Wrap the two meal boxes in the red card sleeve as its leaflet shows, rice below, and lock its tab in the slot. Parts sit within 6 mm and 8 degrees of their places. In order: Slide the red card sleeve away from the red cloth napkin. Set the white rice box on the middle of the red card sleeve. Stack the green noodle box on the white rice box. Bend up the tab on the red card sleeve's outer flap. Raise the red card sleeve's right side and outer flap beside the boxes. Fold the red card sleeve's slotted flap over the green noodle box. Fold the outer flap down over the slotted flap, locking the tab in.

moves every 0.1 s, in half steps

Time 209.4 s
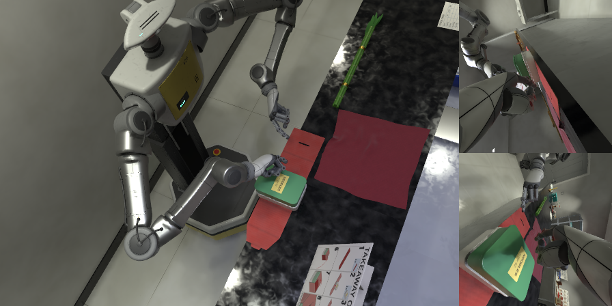C562 R490830391555579473547497588000t527586602i531618631m506543572r490540568e382801331 L507849457585531457544503590000t527415602i531381631m505456570r489460564e507801575

R484498487499498496500t500500499m500500498
R466498469496496493500t500499500
R444498448494492490500m500500498
R428498432493492485500
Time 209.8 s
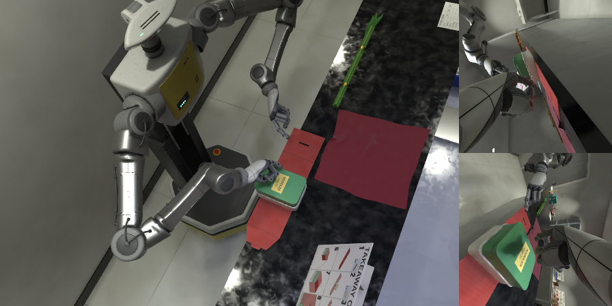C562 R484829384560575473544497590000t527586602i531618631m505544571r489541563e369795329 L507849457585531457545503589000t527415602i531381631m505456570r489460564e507801575

R423498426492492484500
R423500423492490484500 L497498500
R425500422490490482500 L500488487501504504500
R426500424490492482500 L498476470504510507500
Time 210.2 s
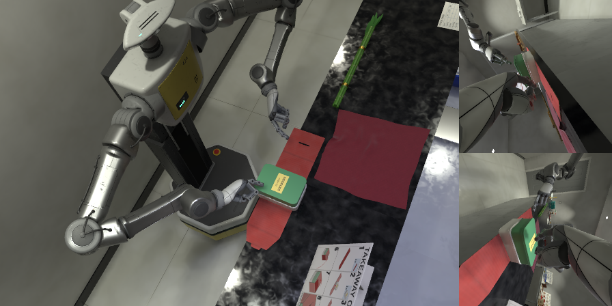C562 R467829368571565473538497593000t527585602i531618631m505544571r489541563e343774332 L507848456584532456546503589000t527415602i531381631m505456570r489460564e508800575

R438500435493492485500 L496470461505514509500
R448502447494494490500 L495468460505514509500
R454500455494496490500 L496468461505514509500
R454504457493496488500e460492520 L495468460505516509500e529456466
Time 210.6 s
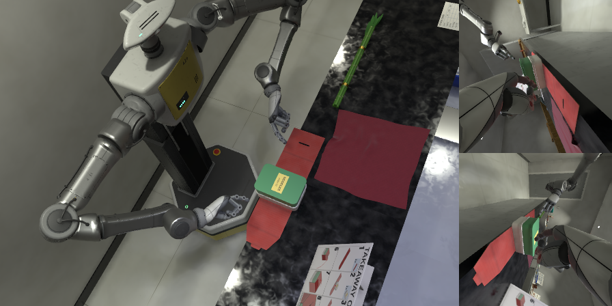C562 R456829355578557474533498595000t527585602i531618631m505544571r489541563e332759337 L506842447576539449554503584000t527415602i531381631m505456570r489460564e513794569

R450516461492498484500e444532523 L496462454506518510500
R447528461489500478500e429566528 L495458447507518512500
R453542474487506472500 L493454438507520515500
R466560494486510470500 L491450432508522516500
